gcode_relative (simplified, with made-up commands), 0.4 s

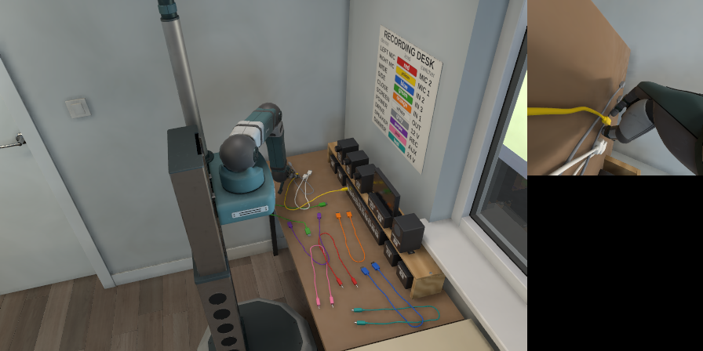R 363 538 20, 75 26 -62, -33 94 0, 13, tips 15 27 125, 15 67 125, 7 44 74. Base. Camera -16 -997 1219, 11 79 -60, 97 -21 -9

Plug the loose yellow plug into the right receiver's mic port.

G91 G1 X0.6 Y0.3 Z-6.5 A0.0 B0.0 C0.0 S13.2
